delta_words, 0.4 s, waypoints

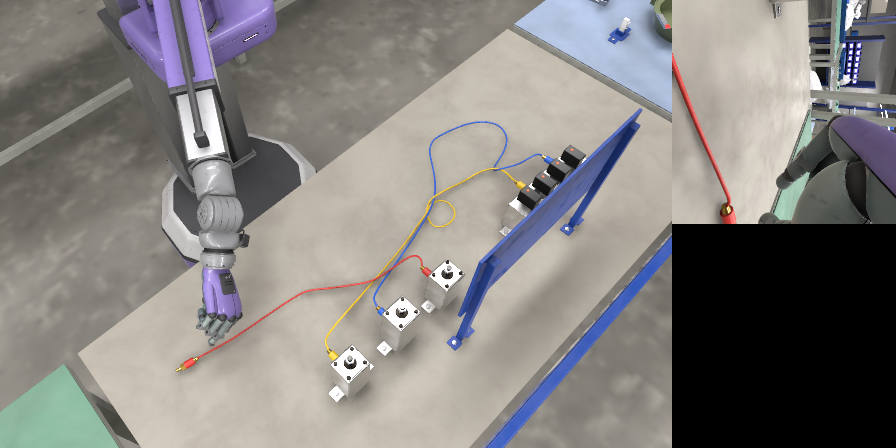R -287 975 363, -58 68 -45, 62 1 -78, 9, tips 15 28 122, 15 68 123, 7 36 86, -8 31 78, -18 32 71. Base. Camera 1053, -4 85 52, 100 4 0

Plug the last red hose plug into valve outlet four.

R left 47 down 67 near 36 cw 6 tipleft 1 open 1t500500500i500500500m500500500r500500500l500500500 B500500500
